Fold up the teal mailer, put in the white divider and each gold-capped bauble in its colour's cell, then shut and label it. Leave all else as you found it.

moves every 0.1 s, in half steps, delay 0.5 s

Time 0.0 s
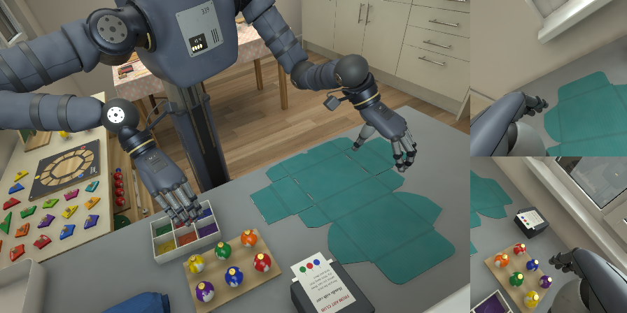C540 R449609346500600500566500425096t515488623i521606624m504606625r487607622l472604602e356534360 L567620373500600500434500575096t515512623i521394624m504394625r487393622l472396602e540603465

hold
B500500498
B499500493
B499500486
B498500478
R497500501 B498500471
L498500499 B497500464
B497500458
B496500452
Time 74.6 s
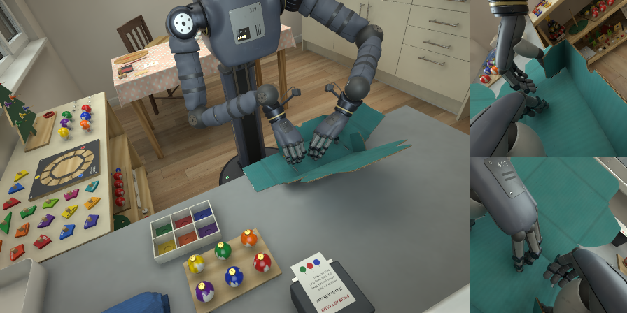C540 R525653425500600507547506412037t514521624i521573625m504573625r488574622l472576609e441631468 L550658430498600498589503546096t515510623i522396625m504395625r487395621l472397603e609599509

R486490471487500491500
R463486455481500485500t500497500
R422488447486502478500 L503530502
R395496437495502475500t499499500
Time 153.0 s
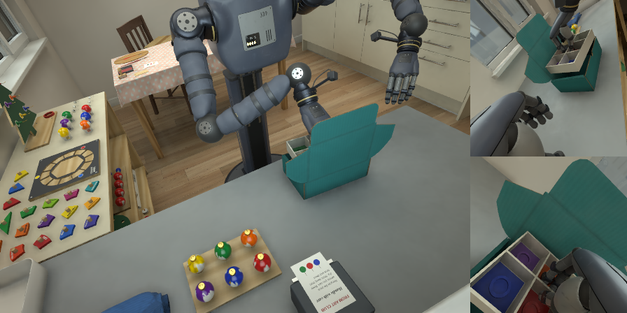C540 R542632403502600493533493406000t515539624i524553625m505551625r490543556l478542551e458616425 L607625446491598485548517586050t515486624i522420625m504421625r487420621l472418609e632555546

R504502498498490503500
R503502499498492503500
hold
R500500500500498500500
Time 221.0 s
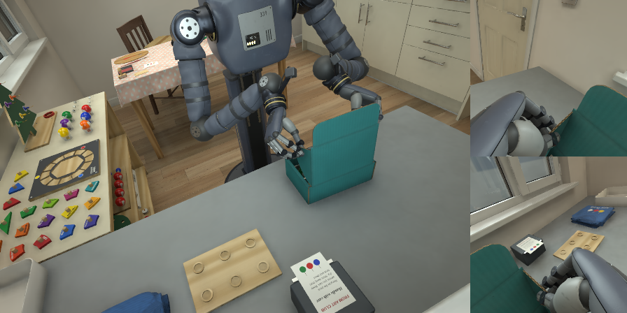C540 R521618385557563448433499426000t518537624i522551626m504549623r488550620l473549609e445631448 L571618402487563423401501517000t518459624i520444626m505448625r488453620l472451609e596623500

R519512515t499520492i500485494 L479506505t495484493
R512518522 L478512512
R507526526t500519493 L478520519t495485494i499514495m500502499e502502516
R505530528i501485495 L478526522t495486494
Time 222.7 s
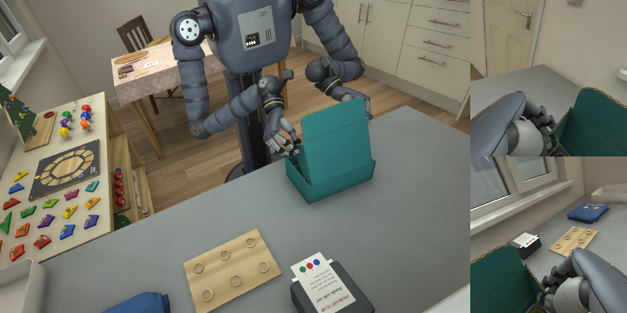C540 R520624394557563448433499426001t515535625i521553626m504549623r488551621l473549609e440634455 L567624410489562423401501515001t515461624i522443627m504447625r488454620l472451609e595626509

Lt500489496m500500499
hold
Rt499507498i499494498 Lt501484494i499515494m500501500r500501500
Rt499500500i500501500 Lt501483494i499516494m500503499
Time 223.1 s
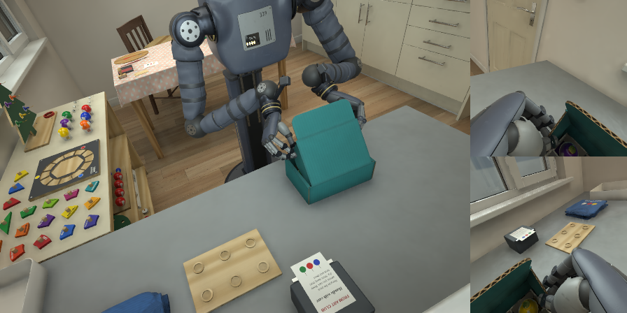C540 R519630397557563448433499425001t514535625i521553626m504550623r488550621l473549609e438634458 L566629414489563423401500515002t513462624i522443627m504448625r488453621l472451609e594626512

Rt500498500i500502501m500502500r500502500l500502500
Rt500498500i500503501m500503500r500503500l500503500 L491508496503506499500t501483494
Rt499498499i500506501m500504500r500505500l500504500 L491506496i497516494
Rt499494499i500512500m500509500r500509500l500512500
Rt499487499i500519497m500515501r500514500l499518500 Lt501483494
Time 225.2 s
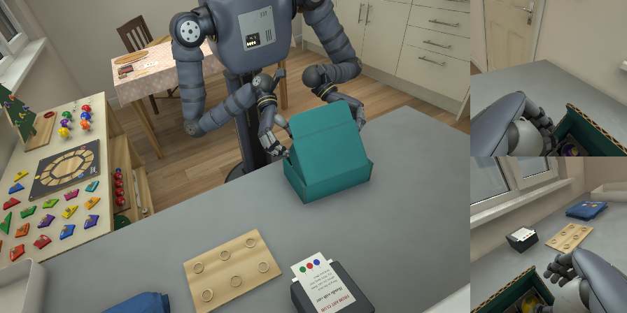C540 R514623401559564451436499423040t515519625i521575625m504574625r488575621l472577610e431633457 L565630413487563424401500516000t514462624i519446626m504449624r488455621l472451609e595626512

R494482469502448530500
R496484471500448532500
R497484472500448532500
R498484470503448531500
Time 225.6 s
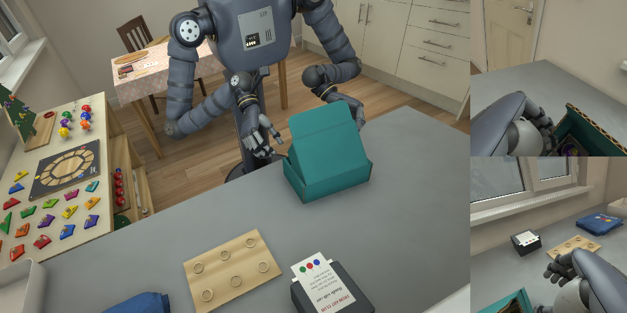C540 R506619394558575467460491409040t515519625i521575625m504574625r488575621l472577609e417623445 L565630413487563424401500517000t514462624i519446626m504449624r488455621l472451609e595626512

R498484470503448531500
R499484473502448530500
R499486473502448530500
R500488476501452527500
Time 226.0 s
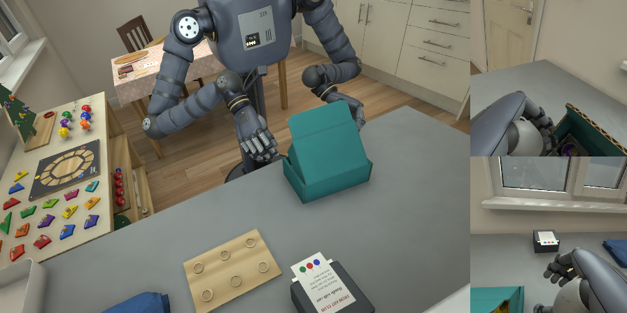C540 R505615388548587488500486401040t515519625i521575625m504574625r488575621l472577609e408609432 L565630413487563424401500516000t514462624i519446626m504449624r488455621l472451609e595626512

R500488478500458524500
R499492487500472517500
R499496494500488507500
R500500500
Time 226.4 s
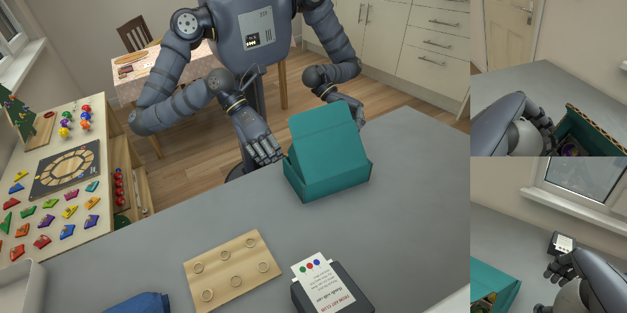C540 R504612383528596504539492408040t515519625i521575625m504574625r488575621l472577610e408597422 L565630413487563424401500516000t514462624i519446626m504449624r488455621l472451609e595626512

hold
hold
Rt500492500i500508500m500509500r500509500l500509500
Rt500483500i500517500m500517500r500517500l501514499
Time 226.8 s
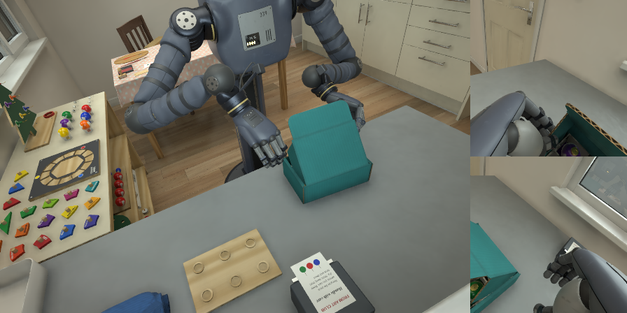C540 R503610379511599510562501422040t515519625i521575625m504574625r488575621l472577609e411593417 L565630413487563424401500517000t514462624i519446626m504449624r488455621l472451609e595626512

Rt500477500i500523500m500523500r500519500l500518496
Rt500476498i500520499m500523500r500523500l500516494
Rl500512495
Ri500507499l500507497
Rl500504498
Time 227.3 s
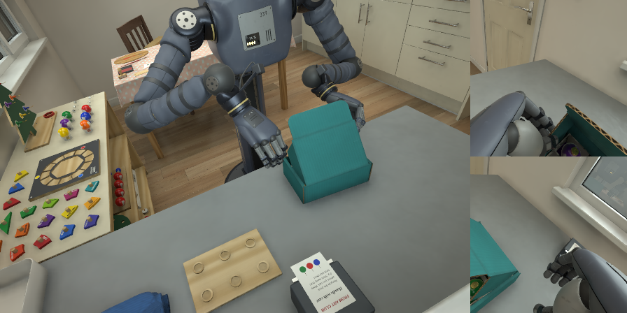C540 R503610379511599510562501422050t515515625i521579626m504580625r488580621l472583610e411593417 L565630413487563424401500517000t514462624i519446626m504449624r488455621l472451609e595626512

hold
hold
R522488503501504503500
R550472507500510507500
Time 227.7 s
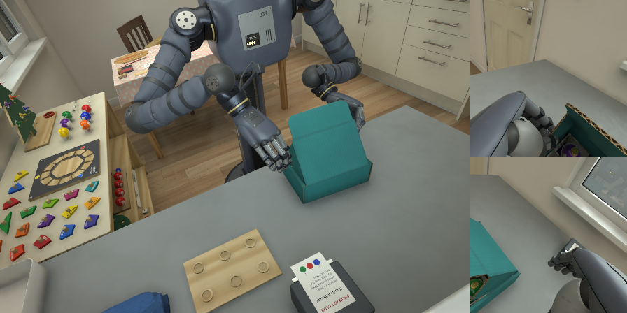C540 R503610379511599510562501422096t515488623i521603625m504605625r488606622l472602603e411593417 L565630413487563424401500517000t514462624i519446626m504449624r488455621l472451609e595626512

R584458511501516513500
R607452517502518516500
R622466530500516514500
R630490540498510513500
R628508546499506512500
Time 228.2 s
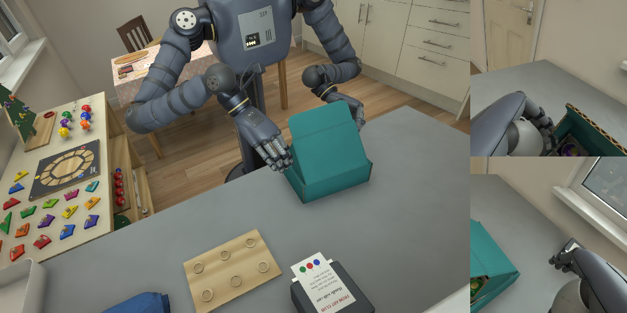C540 R506609380510599510561502420096t515488623i521606624m504606625r488607621l472605602e417593413 L565630413488563424401500517000t514462624i519446626m504449624r488455621l472451609e595626512

R620518544499504509500e616474499
R587526539499502504500e571464495
R552530530499502502500e532468492
R520522516e508484496
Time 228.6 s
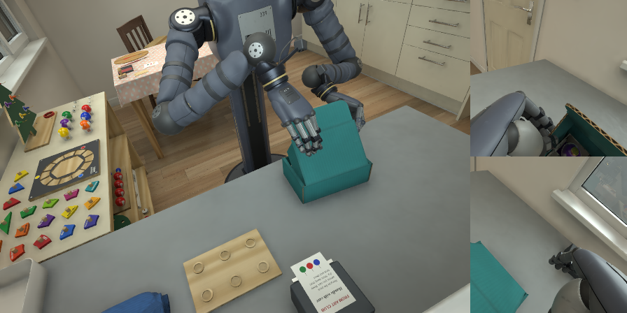C540 R528601384501600510550508414096t515488623i521606624m504606625r488607621l472605602e448589404 L565630413487563424401500517000t514462624i519446626m504449624r488455621l472451609e595626512

hold
hold
hold
hold
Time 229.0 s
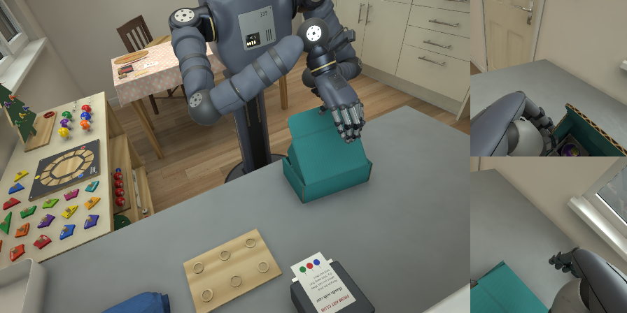C540 R550605393494599509547511413096t515488623i521606624m504606625r488607621l472605602e466583403 L565630413487563424401500517000t514462624i519446626m504449624r488455621l472451609e595627512

R499500502t500504501i500492501m500496500r500495500l500497502 Lt501487496i501512496m500501500
R497498505t500512501i500491501m500488500r500488500l500491505e494488494 Lt500496499i501504499
R497498505t500509501i500493501e491480492 L498498503t500501500i499499500m500499500r500499500l500499500
R497498505t500506500i500495500m500495500r500495500l500496502e493482493 L496490509t500502500i499498500m500498500r500497500l500497500
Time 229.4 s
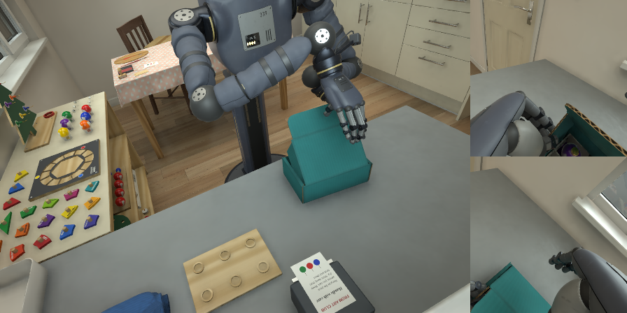C540 R552607394495599509547510412096t515488623i521606624m504606625r488607621l472605602e466582403 L565630413487564424401500517000t514462624i519446626m504449624r488455621l472451609e595626512

R497500505t500505501r500498500l500498501e495492497 L498474525t500503500i499497500m500496500r500496500l500496500e511494505
R497502508t501515501i500491501m500497500r500499500 L508460539t500504499i499496499m500495500r500495500l500495500e523488513
R494506516t500501500i499500500m500499500 L542458531499510497500t500511499i500488499m500487500r499481501l500483500e555466532
R492514523t500496499i500502500 L571470512500522493500t501518499i501481499m500484500r500478501l500477500e587438549
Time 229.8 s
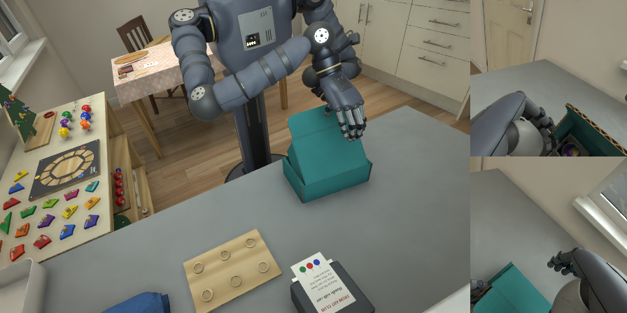C540 R551607395495599509547510412084t515497624i521597625m504596625r488596621l472597606e465580402 L565630413487564424401500517001t514463625i519445627m504449624r488454621l472451609e595626512

R490518525t500491499 L563486482501546484500t501523500i502477500m500477501r500470500l501477501e603414548
R490520525498498499500t500493499 L534496453502568475500t500522500i502478500m500476501r501478500l499478500e596404529
R489522524497498498500 L517504439505578472500t500514500m500482501r500485500l500483498e581404509
R489524524497500498500t499497500 L511504437505580472500r500491500e569406491
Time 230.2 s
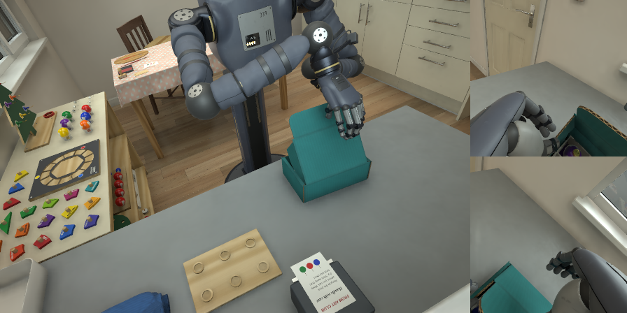C540 R550607397495599509547510412069t515508625i521590626m504593625r488594621l472595607e464580402 L568623419485564425402501520014t514469624i518439626m504441624r487445621l472442609e600623515

R490524525495500497500t499498500 L511504440503580473500e556410475
R493524524495500497500 L513504441502576475500e546414456
R495520518494500498500t499500500 L512500450499562480500
R495516511494500498500t499501500 L507500461498546484500
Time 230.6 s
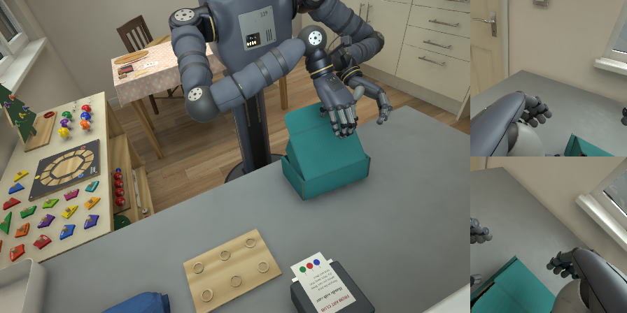C540 R548611402496600508548509413080t516499624i521594626m504594625r488594621l472595607e462583402 L576622412465570437421514559068t515495624i520412626m504413625r488414622l472411609e620604522

R496512509495500497500 L504502469500540486500
R495512511495500497500t499502500 L503502471502538487500
R496514509495500497500 L501502469502536487500
R496514509495500497500t500501500 L496504471502536487500
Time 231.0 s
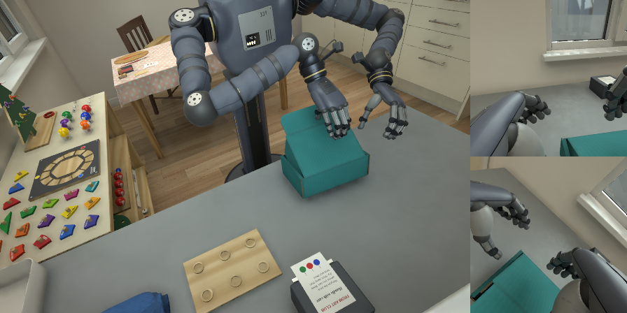C540 R547616407498600504548505412082t515497624i521594626m504594625r488594621l472595607e460586404 L578623401451578461465523591072t515497624i521410625m504410625r487409622l473411609e630587514

R496514509495500497500 L492506473500536486500e488500453
R498514511494500498500 L488506475500538486500e479532459
R497518512492500497500 L479512474501546484500e468548447
R494522516490498493500 L469516467502560479500e454542418
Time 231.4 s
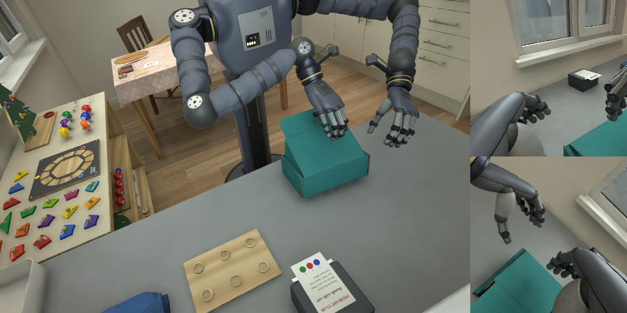C540 R546618409500600501548501412079t514499624i521594626m504594625r488594621l472595607e459588404 L579624396450583476494525597072t515497624i521410625m504410625r487409622l473411609e632575503

R494528516487500491500t501500500 L458520462502572475500e441524395
R493530514484500492500 L453520459502576472500e428504381
R493530514484500492500 L452522460502576472500e414488377
R494528513484500492500t502499500 L454524461502574472500
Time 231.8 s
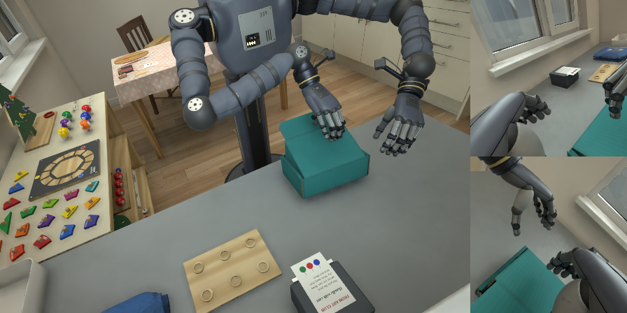C540 R546622411502600496548496412079t514500624i521594626m504594625r488594621l472595607e458590405 L576625390454589490524523594072t515497624i521410625m504410625r487409622l473411609e628579493

R497526512486500493500 L461536469501566477500
R496524509487500494500 L467558480501550481500
R496522509488500492500e492526516 L478566500501530488500
R499522509487500491500 L489556517500514493500
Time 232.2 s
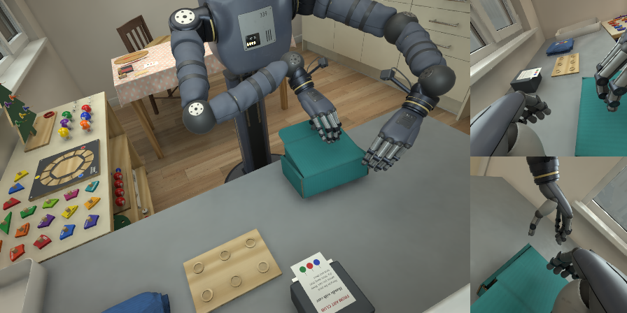C540 R545627414508599486547484413078t515501624i521594626m504594625r488594621l472595607e456594407 L568630383472595512573512568072t515497624i521410625m504410625r487409622l473411609e613581468

R499518509489500495500 L495536521
hold
Rt500498501 L501502503
hold
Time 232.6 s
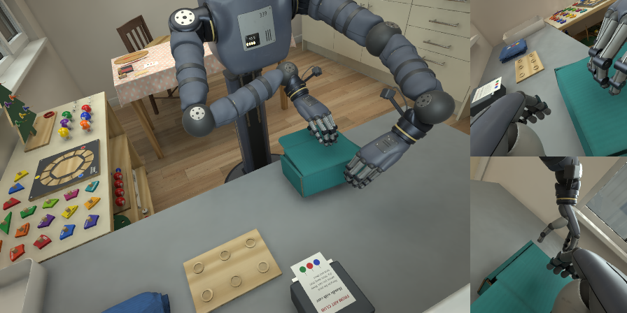C540 R544632415513596476546473416078t515501624i521594626m504594625r488594621l472595607e454599409 L561641379491598520593501536072t515497624i521410625m504410625r487409622l473411609e592581452

Rt500498500
Rt499499499
R498508506497500498500 L502498504500498500500
R493520514493498496500 L501496513500494500500
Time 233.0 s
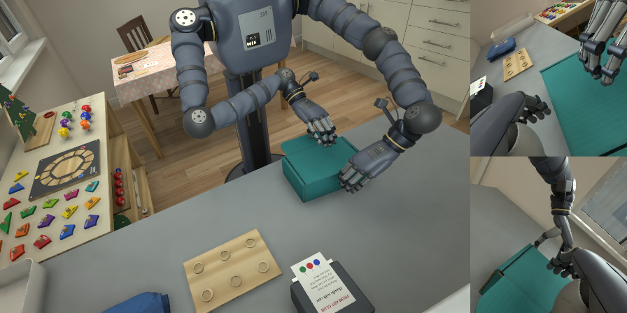C540 R544634416515595472546468417078t516500625i521594626m504594625r488594621l472595607e454601411 L560645382493598520594499534072t515497624i521410625m504410625r487409622l473411609e593583453

R492528516492496494500 L500496517499494502500
R494528508489498495500t499499500
R497526498487500494500t498500500
R497524493487500494500t498503500
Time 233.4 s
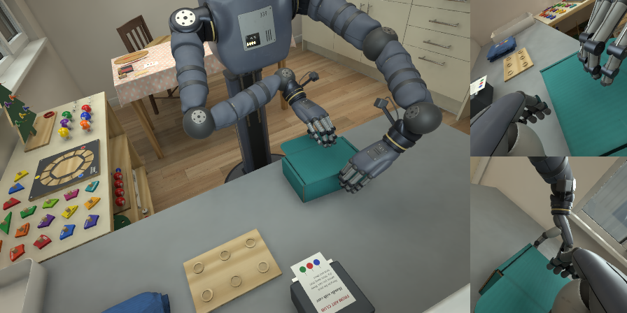C540 R544635416516594471545467417079t515500625i521594626m504594625r488594621l472595607e454601411 L560645382493598520594499535072t515497624i521410625m504410625r487409622l473411609e594583454

R499520494489500495500
R499518494494500498500t500503500
R499514494
Rm500498501 Li501500500
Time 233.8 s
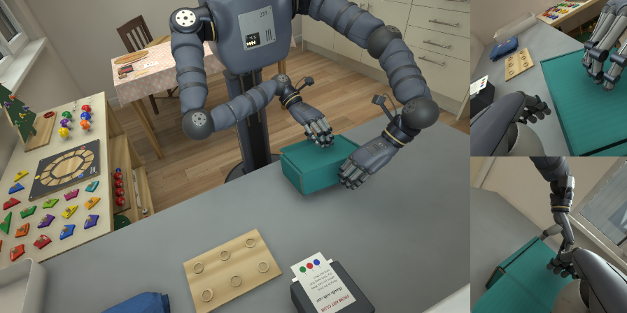C540 R543639418520591465545459420082t514497624i521594626m504594625r488594621l472595607e452604413 L560645384492598519593500537072t515497624i520410625m504410625r487409622l473411609e598584457

Rt501502501
Rm500496500
hold
Rm500495500
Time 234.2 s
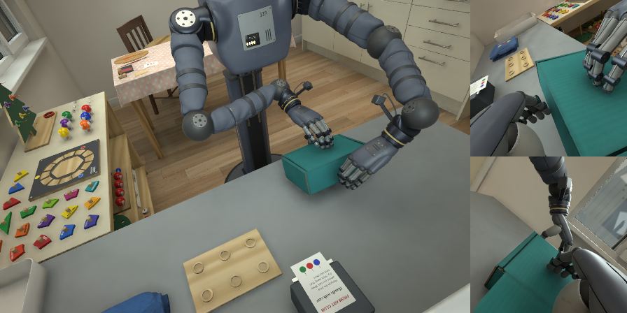C540 R543640418522589461544455422081t514499624i521594626m504596625r488594621l472595607e452605414 L560645384492598519593500537072t515497624i520410625m504410625r487409622l473411609e598584457

L501502498
Rt501502501
Rm500495501
hold
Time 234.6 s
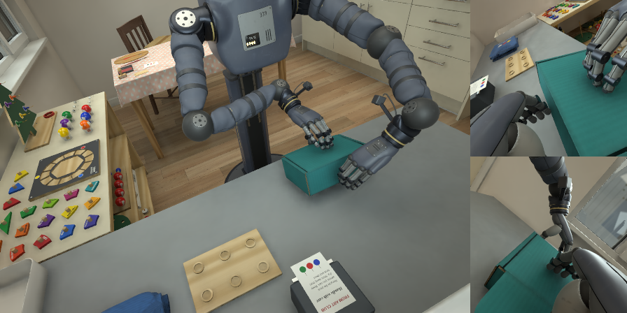C540 R543640418522589461544455422080t514500624i521594626m504596625r488594621l472595607e452605414 L560644384492598519593500537072t515497624i521410625m504410625r487409622l473411609e598584457

Rm500496500
R497512498503500502500t501499500i500503500m500500501r500503500l500503499
R497512501508500506500t501493499i500508499m500506500r500508500l500506497e501494496
R497506501513502509500t501488498i500510499m500509500r500511500l500508496 Li501499500
R497498501518502510500t500488498i500508499m500508500r500509500l500507496
R496490502519500511500t500491498i500504499m500506500
R498486503521500512500t500495498m500504499 Li501500500
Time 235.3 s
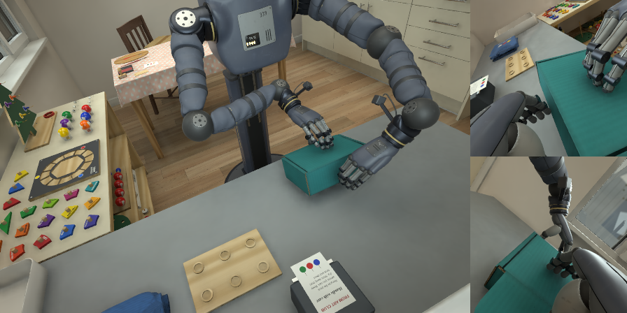C540 R543640418522590462544456422080t515500625i521595626m504596625r488595621l472596607e452605414 L560645384492598519593500537072t515497624i521410625m504410625r487409622l473411609e598584457

R498480503521500512500t500497499m500500499
R499476502523500513500m500499500
R500476500524500514500t500501500l499503498e511480488
R500478500523500513500t500503501e511480488 Li500501500
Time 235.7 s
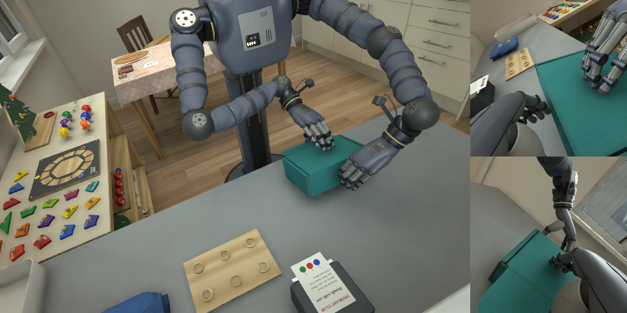C540 R542640419515595472547468417096t515487623i521605624m504607626r488607622l473602604e452603412 L560645384492598520593500537072t515497624i521409625m504410625r487409622l473411609e598584457

R500484500514500507500
L500500500
R500500500 Li499500500
hold
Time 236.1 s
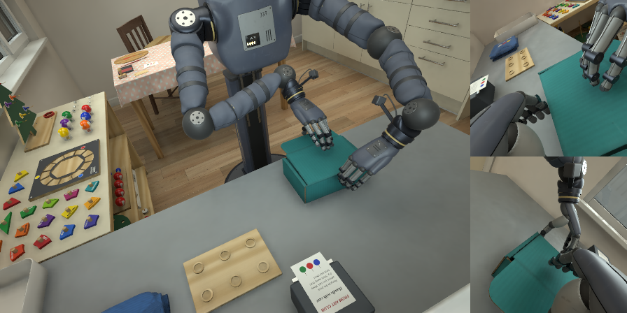C540 R541636420506599489549488413096t515484622i521604625m504607625r488607622l473601604e454600410 L560645384492598519593500537072t515497624i522409625m504410625r487409622l473411609e598584457

R502502501498498499500
R505504503487498494500 L502500501501498498500
R509502504476496486500 L503500502
R510494499467496480500 L503500502
